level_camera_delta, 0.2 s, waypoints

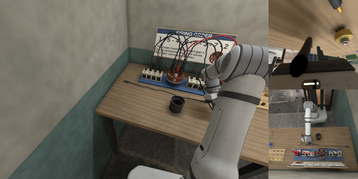R 476 545 395, 29 74 -60, 90 0 44, 25. Base. Camera 599, 0 68 73, 100 0 0

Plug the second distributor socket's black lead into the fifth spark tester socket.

R503508472506506503500 B500500500
